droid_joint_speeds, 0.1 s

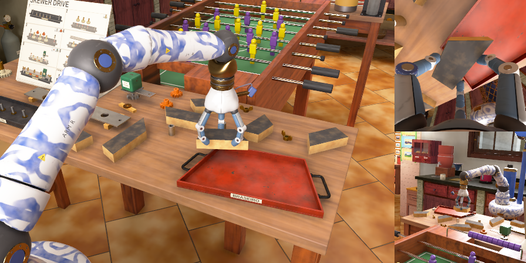R joints 1 54 -38 57 30 78 132, 627 -183 83, -1 0 -100, -96 -26 1, 73, tips 0 -50 147, 37 21 146, -36 21 146. Torso joints 562. Base. Camera -172 -417 627, 79 30 -54, 34 -94 -1

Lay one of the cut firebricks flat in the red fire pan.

[0.25, 0.22, -0.04, -0.40, 0.13, 0.20, 0.55, 0.59, 0.000, 0.000, 0.000, 0.000, 0.000, 0.000, 0.000, 0.000, 0.000, 0.000, 0.000, 0.000, 0.00]
